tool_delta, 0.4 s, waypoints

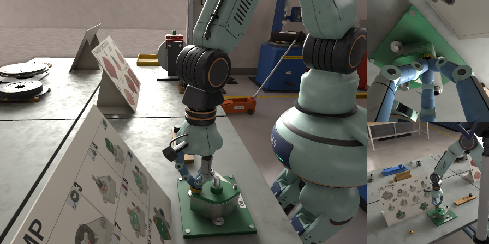R 38 363 441, 0 100 0, -36 0 93, 0, tips 0 -7 146, 6 3 146, -5 3 146. Base. Camera 456, 1 45 90, 100 -2 0

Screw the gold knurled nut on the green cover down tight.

R499499507499499583500t500508495i487494493m511493493 B500500500
